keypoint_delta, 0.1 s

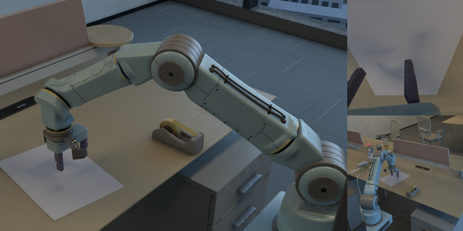R -245 776 1058, 1 100 0, -60 1 -80, 72. Base. Camera 827, 3 50 86, 100 -6 0

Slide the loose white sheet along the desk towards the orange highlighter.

R485518490499500500499500500 B500500500
